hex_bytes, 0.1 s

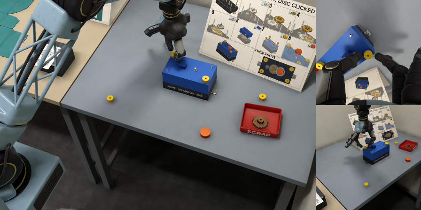R -16 1167 1102, 0 100 0, -40 1 92, 33, tips 0 -29 176, 30 122 159, 0 27 178, -30 125 156. Base. Camera 1291, -5 80 59, 100 6 0

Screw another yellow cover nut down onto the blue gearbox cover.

8047FF8008057F75B1C7F800800800800800800800800800800800800800800800
